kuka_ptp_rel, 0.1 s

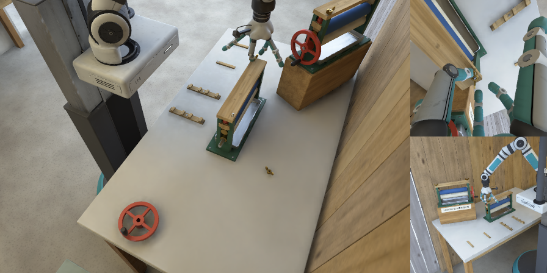R joints -43 26 111 0 43 -49, 422 341 237, 0 0 -100, -4 100 0, 40, tips 0 -27 147, 112 -36 130, 17 23 147, -17 23 146, -113 -37 129. Torso joints 790. Base. Camera 665 -555 928, -27 53 -80, 89 46 0

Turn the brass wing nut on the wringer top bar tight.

PTP_REL {A1 -0.84, A2 -0.04, A3 0.05, A4 -0.11, A5 -0.09, A6 -0.55}
GRIP(41.0)
SET_thumb({thumb_x 0.0, thumb_y 1.6, thumb_z -0.3})
